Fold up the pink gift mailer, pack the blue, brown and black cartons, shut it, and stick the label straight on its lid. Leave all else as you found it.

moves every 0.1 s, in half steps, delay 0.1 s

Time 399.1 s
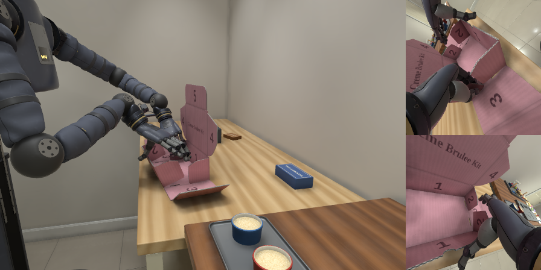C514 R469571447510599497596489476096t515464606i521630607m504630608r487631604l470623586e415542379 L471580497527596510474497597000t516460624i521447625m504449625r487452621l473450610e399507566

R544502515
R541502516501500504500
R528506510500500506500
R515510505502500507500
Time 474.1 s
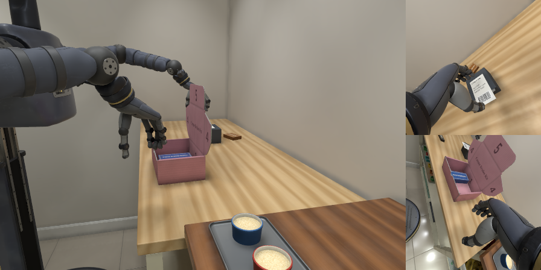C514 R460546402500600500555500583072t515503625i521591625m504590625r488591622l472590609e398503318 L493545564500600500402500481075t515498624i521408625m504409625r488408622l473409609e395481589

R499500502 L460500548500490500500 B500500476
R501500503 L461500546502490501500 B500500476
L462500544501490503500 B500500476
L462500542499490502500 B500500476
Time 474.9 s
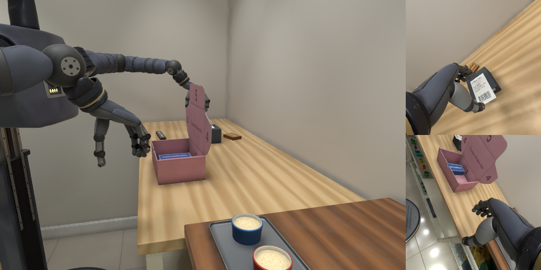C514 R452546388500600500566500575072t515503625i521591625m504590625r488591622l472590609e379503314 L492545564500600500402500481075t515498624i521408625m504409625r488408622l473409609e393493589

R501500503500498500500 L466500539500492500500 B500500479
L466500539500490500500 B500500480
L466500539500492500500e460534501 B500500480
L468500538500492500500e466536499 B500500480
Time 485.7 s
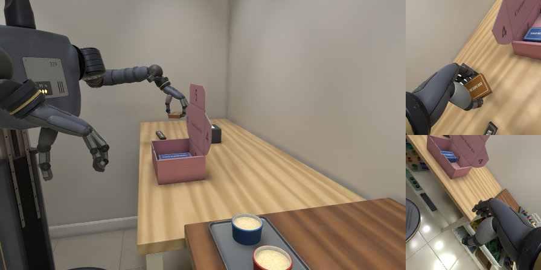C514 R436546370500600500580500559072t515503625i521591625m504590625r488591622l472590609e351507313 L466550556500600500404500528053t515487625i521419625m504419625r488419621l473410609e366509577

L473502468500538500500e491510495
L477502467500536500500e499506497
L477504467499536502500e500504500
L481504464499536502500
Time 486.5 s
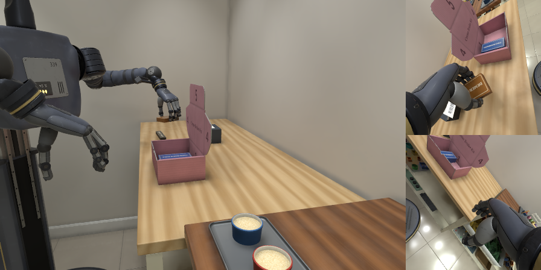C514 R436546370500600500580500559072t515503625i521591625m504590625r488591622l472590609e351507313 L458552539500600499433500574053t515487625i521419625m504419625r488419621l473410609e368510578

L513506407500530500500e566494518
L522506400500522500500e582486520
L527506397500516500500m500503500e595480518
L529506396500516500500
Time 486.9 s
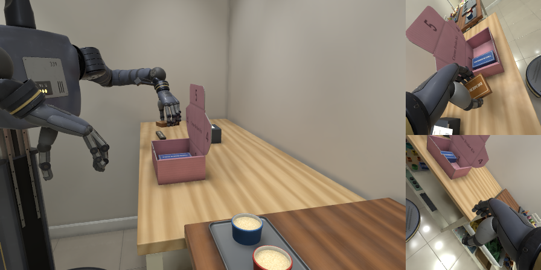C514 R436546370500600500580500559072t515503625i521591625m504590625r488591622l472590609e351507313 L462554518500600500448500585053t515487625i521419625m504419625r488419621l473410609e385507582

L529506396498516499500
L529506398498514499500
L529506398498514499500
L531506396498514499500
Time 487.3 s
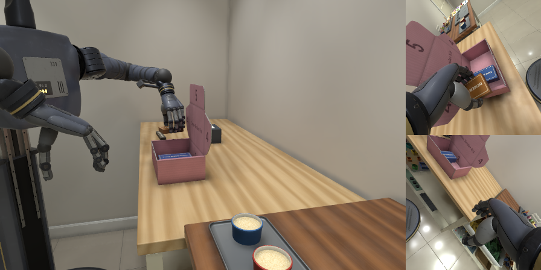C514 R436546370500600500580500559072t515503625i521591625m504590625r488591622l472590609e351507313 L468555496499600500458500591053t515487625i521419625m504419625r488419621l473410609e412498581

L531506396498516499500
L531506396500516500500
L529506396501514498500e622460427
L529506396499514497500e609464421
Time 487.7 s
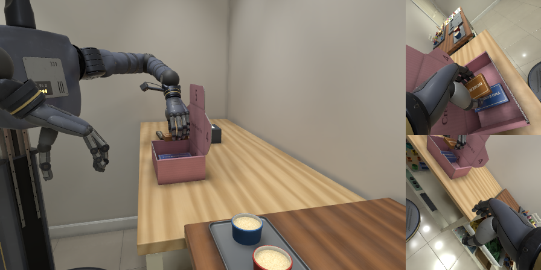C514 R436546370500600500580500559072t515503625i521591625m504590625r488591622l472590609e351507313 L474557473499600500469499595053t515487625i521419625m504419625r488419621l473410609e440489568

L523504421498512499500e578474433
L511500461
L504498493
hold
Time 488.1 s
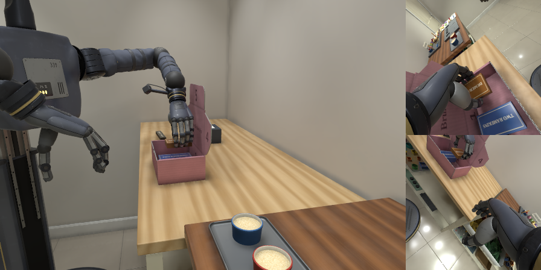C514 R436546370500600500580500559072t515503625i521591625m504590625r488591622l472590609e351508313 L478557463499600500474500597053t515487625i521419625m504419625r488419621l473410609e451485559

hold
hold
L501542496501500498500
L503586497
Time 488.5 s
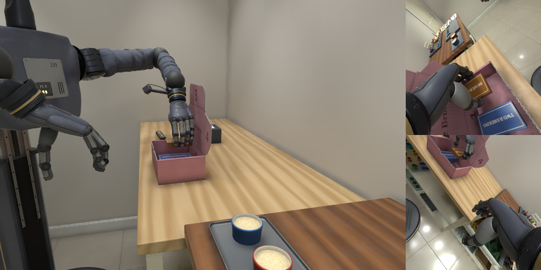C514 R436546370500600500580500559072t515503625i521591625m504590625r488591622l472590609e351508313 L478560463500600500474500597053t515487625i521419625m504419625r488419621l473410609e451486559

L502602501
L502592501
L500572500e519524481
L498550499
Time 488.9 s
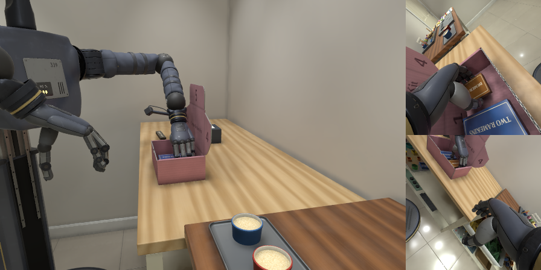C514 R436546370500600500580500559072t515503625i521591625m504590625r488591622l472590609e351508313 L478580463500600500474500597053t515487625i521419625m504419625r488419621l473410609e456493554

L498526499
hold
hold
Lt500491499i499505500m500502500r500501500
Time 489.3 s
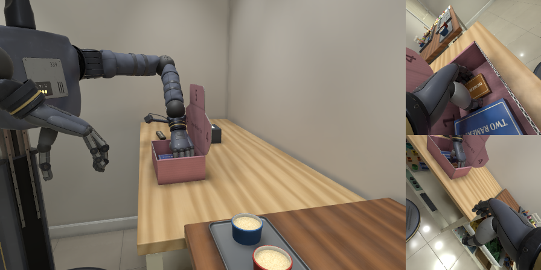C514 R436546370500600500580500559072t515503625i521591625m504590625r488591622l472590609e351507313 L478583463500600500474500597053t515487624i521419625m504419625r488419621l473410609e457495553

Lt500497500i500502500m500501500
Lt500501500i500499500m500499500r500499500l500499500
Lt500502500i500498500m500498500r500498500l500498499
Lt500503500i500497500m500496500r500496500l500496499
Lt500504500i500496500m500495500r500495500l500495498
Lt500505500i500495500r500495500
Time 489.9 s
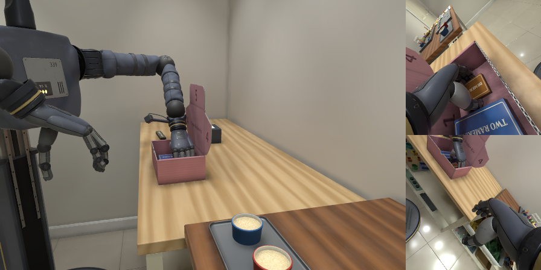C514 R436546370500600500580500559072t515503625i521591625m504590625r488591622l472590609e351507313 L478583463500600500474500597060t515491625i521416625m504415626r488415621l473407608e457495553

Lm500497500l499500500
Lr500498500l500503501
Lm500497500l500504502
L500494500
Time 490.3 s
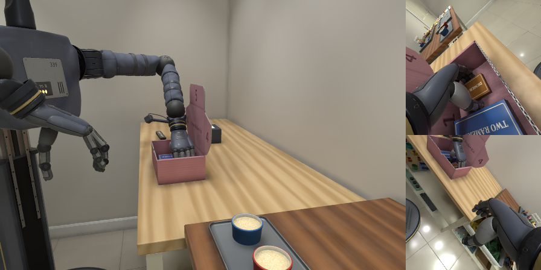C514 R436546370500600500580500559072t515503625i521591625m504590625r488591622l472590609e351507313 L478583463500600500474500597066t515494625i521412625m504413626r488412621l473408608e457495553

L500468500t499502499m501497499e490496511
L500440500e482490521
L500416500
L497404501t500499500
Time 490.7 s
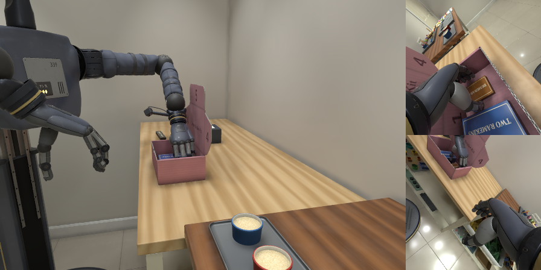C514 R436546370500600500580500559072t515503625i521591625m504590625r488591622l472590609e351507313 L478572463500600500474500597069t515495624i521412625m505411625r488412621l473409609e453492557

L490400509m499501500
L482400521500498500500
L468408538
L458424549500496500500
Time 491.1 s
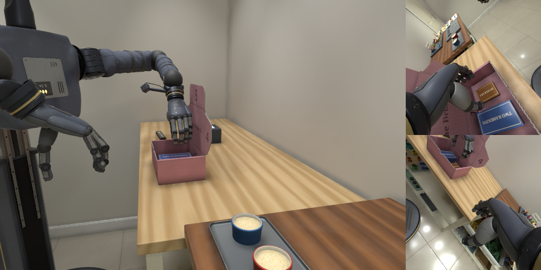C514 R436546370500600500580500559072t515503625i521591625m504590625r488591622l472590609e351507313 L474551467501600500473501596067t515494624i521412625m504411625r488412621l473409609e444488565

L469456536
L487486513501500503500
hold
hold
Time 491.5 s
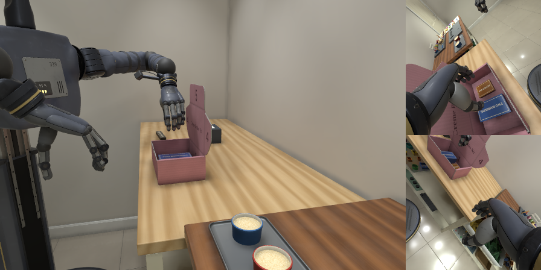C514 R436546370500600500580500559072t515503625i521591625m504590625r488591622l472590609e351507313 L470545472500600500472500596067t515494624i521412625m504411625r488412621l473409609e438488570

hold
hold
L499498504
L499498502
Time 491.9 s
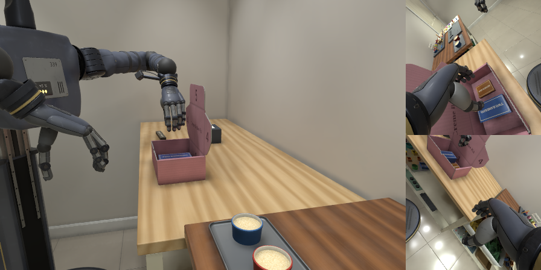C514 R436546370500600500580500559072t515503625i521591625m504590625r488591622l472590609e351507313 L470546472500600500472500596067t515494624i521412625m504411625r488412621l473409609e438488570

hold
hold
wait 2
B500500505
B500500514
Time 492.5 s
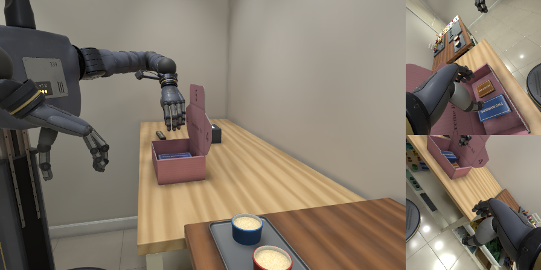C514 R436546370500600500580500560072t515503625i521591625m504590625r488591622l472590609e352507313 L470545472500600500472500596067t515494624i521412625m504411625r488412621l473409609e437488570

B500500525
R501500503 B500500535
L499500504 B500500544
B500500552
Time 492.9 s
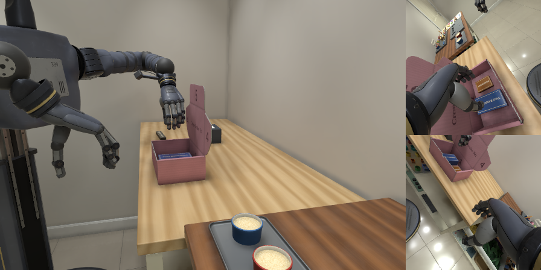C514 R443546377500600500575500566072t515503625i521591625m504590625r488591622l472590609e365507313 L468545481500600500464500593067t515494624i521412625m504411625r488412621l473409609e426489577

L499500502 B500500559
B500500566
R501498503 L499500502500498500500 B500500572
B500500576
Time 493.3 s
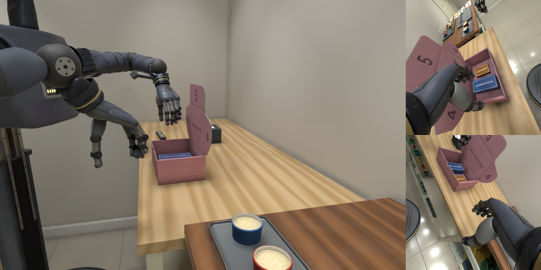C514 R455546393500600500562500578072t515503625i521591625m504590625r488591622l472590609e392508317 L461545500500600500448500585067t515494624i521412625m504411625r488412621l473409609e400489588

R499500502 B500500579
B500500581
B500500582
B500500582
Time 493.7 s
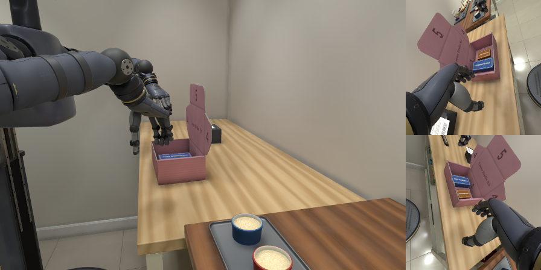C514 R467546418500600500542500591072t515503625i521591625m504590625r488591622l472590609e424508329 L447545524500600500429500570067t515494624i521412625m504411625r488412621l473409609e367489594

B500500580
B500500576
B500500572
B500500566
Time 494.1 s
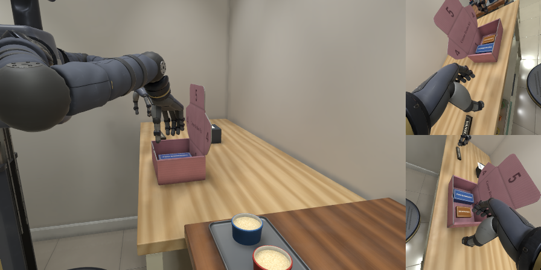C514 R472546444500600500520500598072t515503625i521591625m504590625r488591622l472590609e450508347 L428545542500600500414500552067t515494624i521412625m504411625r488412621l473409609e335489592

B500500560
B500500552
R501500498 B500500543
B500500534
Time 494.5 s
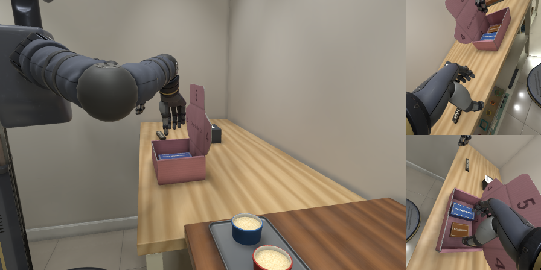C514 R471546464500600500503500600072t515503625i521591625m504590625r488591622l472590609e466508363 L412545553500600500407500536067t515494624i521412625m504411625r488412621l473409609e313489587

L503498499 B500500524
R501500498 B500500515
R501500496 L503500499500502500500 B499500503
B496500489
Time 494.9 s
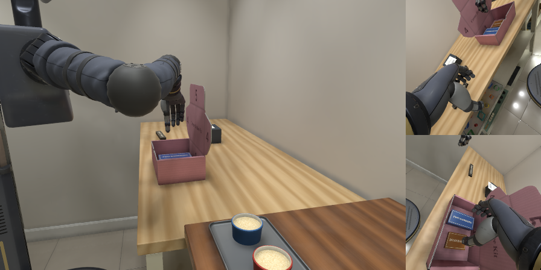C514 R471546471500600500496500600072t515503625i521591625m504590625r488591622l472590609e470507368 L405545556500600500405500530067t515494624i521412625m504412625r488412621l473409609e306489584

B491500471
L501498496 B486501455
R498498495 B482501442
B479501434
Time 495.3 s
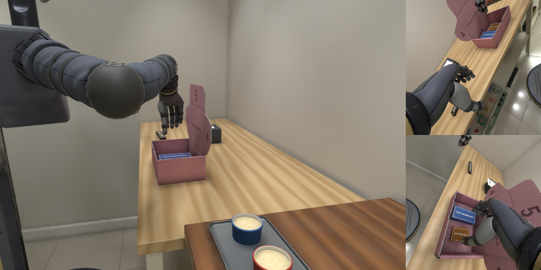C514 R468546457500600500506500600072t515503625i521591625m504590625r488591622l472590609e454507352 L412546548500600500408500540067t515494624i521412625m504412625r488412621l473409609e318488587

R499500497 B478501431
R498500499 B478501433
B480501440
B484501451
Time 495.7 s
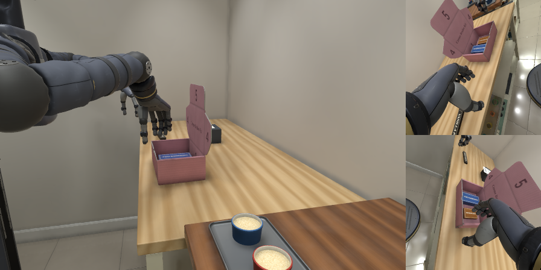C514 R459546430500600500525500597072t515503625i521591625m504590625r488591622l472590609e425507330 L422545531500600500418500557067t515494624i521412625m504412625r488412621l473409609e337488587

B489501466
R503500503 B495500483
R502500505
R502500505 L501502504
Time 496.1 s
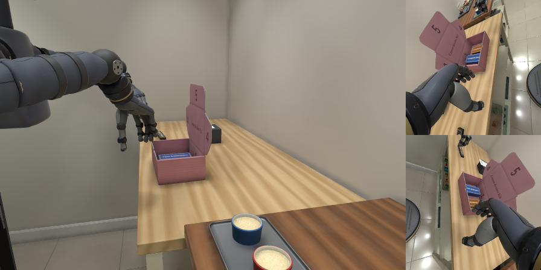C514 R453546419500600500534500594072t515503625i521591625m504590625r488591622l472590609e414507324 L425545522500600500423500564067t515494624i521412625m504412625r488412621l473409609e344488586

hold
R500500500
hold
hold
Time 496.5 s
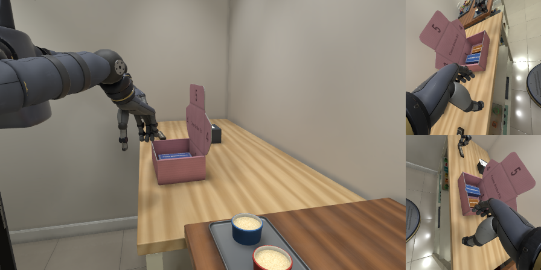C514 R454546420500600500534500594072t515503625i521591625m504590625r488591622l472590609e415507325 L425545523500600500423500564067t515494624i521412625m504412625r488412621l473409609e344489586

hold
hold
hold
L506502527500486500500t500497500i500502500m500502500r500502500l500502500
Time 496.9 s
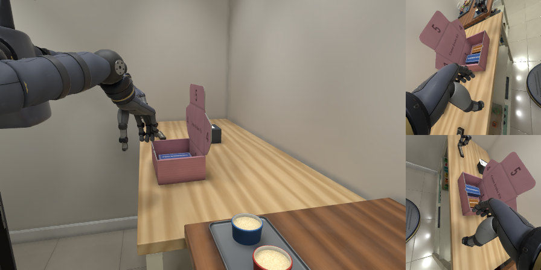C514 R454546420500600500534500594072t515503625i521591625m504590625r488591622l472590609e415507325 L425545523500600500423500564067t515494624i521412625m504412625r488412621l473409609e344489586

L515506556500470500500t500493500i500510500m500510500r500505500l500506500
L517508569500464500500i500505500m500511500r500505500
L516508571500464500500t500494500i500505500m500505500r500505500l500505500
L517506569500464500500t500495500i500504500m500503500r500505500l500505500
